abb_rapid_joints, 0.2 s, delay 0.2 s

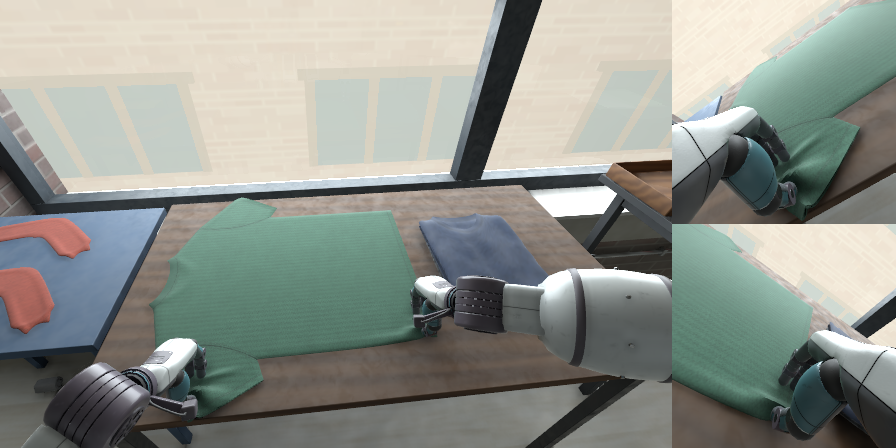R joints 79 65 -91 123 24 -60 77, 595 -252 820, 1 0 -100, 100 0 1, 35, tips 22 32 152, 30 87 154, 6 90 153. L joints 9 39 -11 135 15 -78 35, 487 254 820, 1 0 -100, -100 -1 -1, 34, tips 22 -33 152, 30 -86 154, 6 -89 153. Torso joints 497. Base. Head -5 40. Camera 188 -7 1475, 76 -7 -64, -9 -100 0
T_ROB_R: MoveAbsJ [79.3,64.6,-90.6,122.7,24.2,-60.5,77.5], vmax, fine, tool0;
T_ROB_R: g_MoveTo 35.5;
T_ROB_R: Set_thumb [21.7,32.5,151.8];
T_ROB_R: Set_index [29.5,87.1,153.6];
T_ROB_R: Set_middle [6.0,89.7,153.3];
T_ROB_L: MoveAbsJ [8.9,39.2,-11.4,135.3,15.0,-77.6,35.1], vmax, fine, tool0;
T_ROB_L: g_MoveTo 34.1;
T_ROB_L: Set_thumb [21.7,-33.4,151.7];
T_ROB_L: Set_index [29.9,-86.4,153.7];
T_ROB_L: Set_middle [5.8,-89.2,153.4];
Set_torso [497.4];
Set_base [0.0,0.0,0.0];
Set_head [-5.1,40.0];

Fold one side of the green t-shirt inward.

T_ROB_R: MoveAbsJ [79.3,64.2,-90.4,121.9,24.3,-60.1,77.3], vmax, fine, tool0;
T_ROB_R: g_MoveTo 0.0;
T_ROB_R: Set_thumb [23.6,55.7,146.1];
T_ROB_R: Set_index [29.5,68.8,149.9];
T_ROB_R: Set_middle [6.1,77.2,151.5];
T_ROB_L: MoveAbsJ [9.6,39.0,-11.6,134.6,15.2,-77.5,34.8], vmax, fine, tool0;
T_ROB_L: g_MoveTo 0.0;
T_ROB_L: Set_thumb [24.0,-56.0,145.6];
T_ROB_L: Set_index [29.8,-69.5,149.8];
T_ROB_L: Set_middle [5.9,-77.2,151.7];
Set_base [-0.1,0.2,0.0];
